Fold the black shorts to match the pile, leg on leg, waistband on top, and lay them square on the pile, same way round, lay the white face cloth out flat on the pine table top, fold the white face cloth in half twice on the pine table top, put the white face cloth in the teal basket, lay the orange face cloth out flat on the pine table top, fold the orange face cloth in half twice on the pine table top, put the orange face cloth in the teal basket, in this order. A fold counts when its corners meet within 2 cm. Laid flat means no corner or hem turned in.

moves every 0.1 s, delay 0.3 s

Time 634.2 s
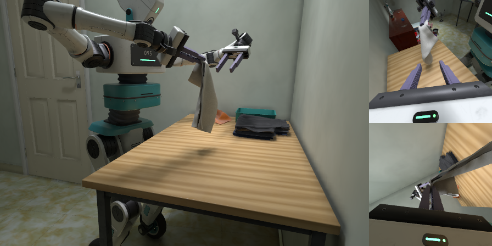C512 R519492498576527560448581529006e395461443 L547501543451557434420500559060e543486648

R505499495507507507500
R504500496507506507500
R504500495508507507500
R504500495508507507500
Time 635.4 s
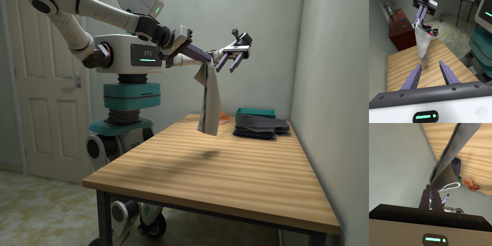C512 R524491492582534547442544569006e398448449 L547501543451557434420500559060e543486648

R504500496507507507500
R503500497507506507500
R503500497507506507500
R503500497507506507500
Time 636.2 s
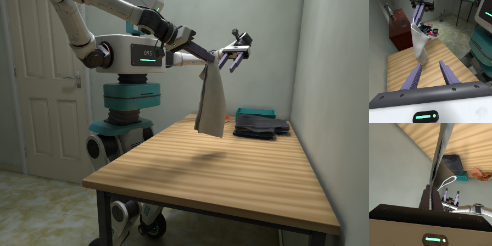C512 R527491488582542540451515586006e402438456 L547501543451557434420500559060e543486648

R501500499502502502500
hold
R500500500
hold
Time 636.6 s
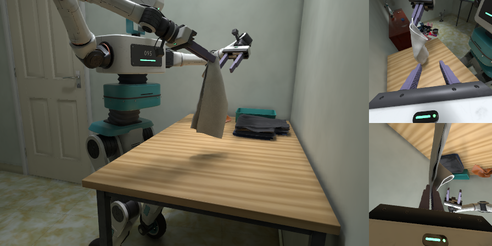C512 R528491488581544539454508588006e403436457 L547501543451557434420500559060e543486648

hold
hold
hold
hold
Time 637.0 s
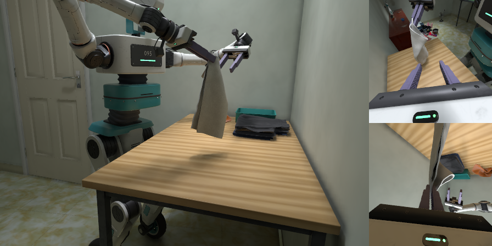C512 R528491488581544538454508589006e403436457 L547501543451557434420500559060e543486648

hold
hold
hold
hold
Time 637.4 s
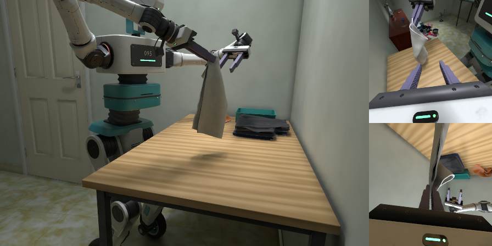C512 R528491488581544538454508589006e403436457 L547501543451557434420500559060e543486648

hold
hold
hold
hold
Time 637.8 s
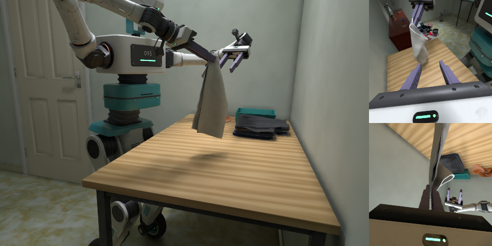C512 R528491488581544538454508589006e403436457 L547501543451557434420500559060e543486648

R501500500 L501500499
R503500499 L501500499499499499500
R505500499500501500500 L502501498498498499500
R506500499 L503501497498497499500
R508500498500502500500 L504501496497496499500
R509501497 L504501494497495499500
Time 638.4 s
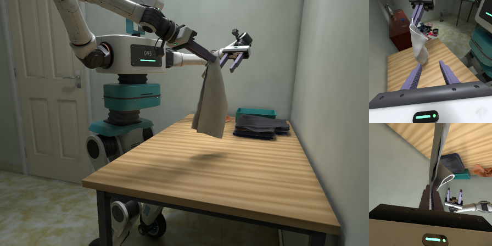C512 R529492488581544538454508589006e403436457 L547501542452557434419501559060e543486648

R511501498500502500500 L504502493496494498500
R513500497 L505502493496493498500
R513500497500502500500 L505502492495493498500
R513501496501503500500 L506502491495493498503
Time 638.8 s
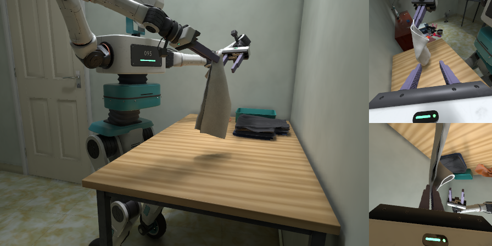C512 R532492487582544536456508589006e406436458 L549502540457555429416504554060e542487651

R513500496501503499500 L506502491495492498500
R513500496500503499500 L505502491495492498500
R513501496500503500500 L504502491495493498500
R513501496500503500500 L504502491495493498500
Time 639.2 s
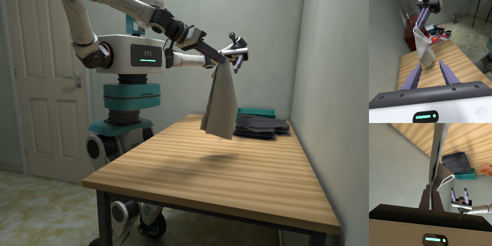C512 R537492485583544534459508591006e411436458 L551503537466551421411510545060e540488654

R512501496500502500500 L505503490495492498500
R512500496500502500500 L504502490495492498500
R511500497500502500500 L504502490495493498500
R511500497500503500500 L504502490495493498500
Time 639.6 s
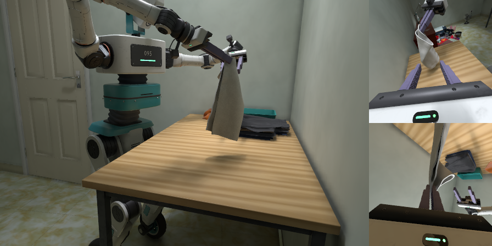C512 R543492484585544531463508592006e416436459 L553504533477546414407516533063e538489657

R511500497500503500500 L504502490495492498500
R511500496500503499500 L504502490495492498500
R510501496500503499500 L504503490495492498500
R510501496500503500500 L503502489495493498500
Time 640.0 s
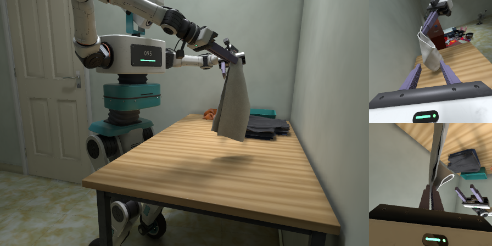C512 R548493482585544528465508593006e420436460 L555505528488539409404521521063e536489659

R510500496500504500500 L503502489496493498500
R509500496500504500500 L503502489496492498500
R509500495500504500500 L504503488495492498500
R509501495500505500500 L502502488495493498500e505498494
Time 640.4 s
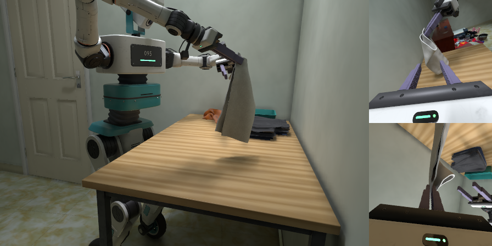C512 R553493480587544525469508595006e424437461 L556506523500533405403525508063e536490660

R508501495500505500500 L500502488496494498500
R507500495500504500500 L500501489496494498500
R507500494500504500500 L501503488496493498500
R508501494500504500500 L502502487495492498500
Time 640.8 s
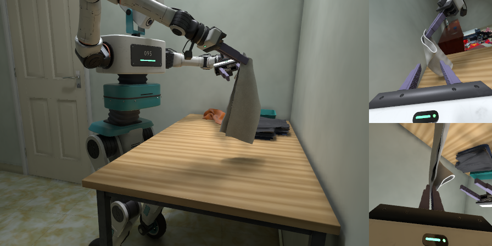C512 R557493478588544519475508597006e428436463 L557507518512526404404527496063e538490657

R507501493500504500500 L504500487494492498500
R507500493500505500500 L504500487494492498500
R507500493500505500500 L503501486494492498500
R507500493500504500500 L502501486495492498500
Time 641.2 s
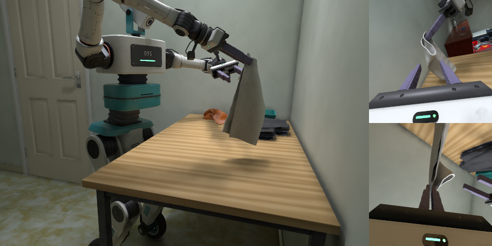C512 R560493476589544514481508598006e431436465 L557508513522520404406530485063e540497652

R506501492500504500500 L501501486495492498500
R505501492500505499500 L500502486495493498500
R505501494500504499500 L501502487496493498500e499522478
R504500495500503500500 L501501488496494498500
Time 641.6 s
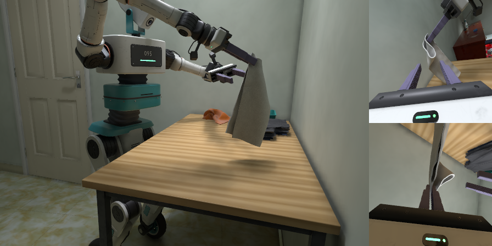C512 R563494473589544508487508599006e433435468 L558508507533511406409530471063e541510644

R504499495500503500500 L500502490497495499500
R503499496 L500501493497496499500
R502500497500502500500 L500500494498497499500
R501501498 L500501495499498499500
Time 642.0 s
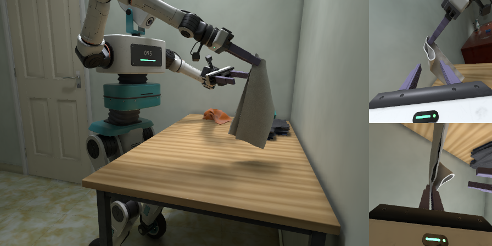C512 R565494470590544503493508599006e436435468 L559509501543504410413530460063e541520635

hold
hold
R500499500
hold
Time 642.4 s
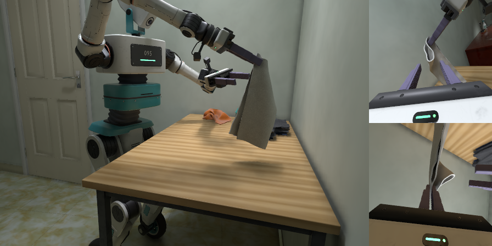C512 R566494469590544501496507600006e437435470 L559509498547500412416530455063e540525630

hold
hold
hold
R500500500
